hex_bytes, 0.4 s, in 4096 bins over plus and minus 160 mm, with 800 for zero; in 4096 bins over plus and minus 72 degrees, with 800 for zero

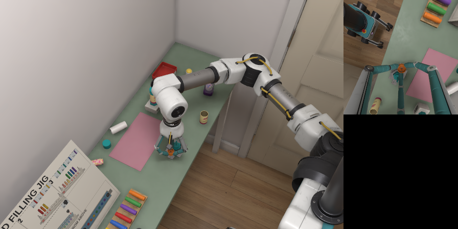R 4 1078 620, 0 100 0, -81 0 59, 19, tips 0 -13 199, 16 9 199, -14 9 199. Base. Camera 1161, 0 81 59, 100 0 0

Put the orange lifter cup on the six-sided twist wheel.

5F28778347FF7F96ADF97800800800800800800800800800800800800
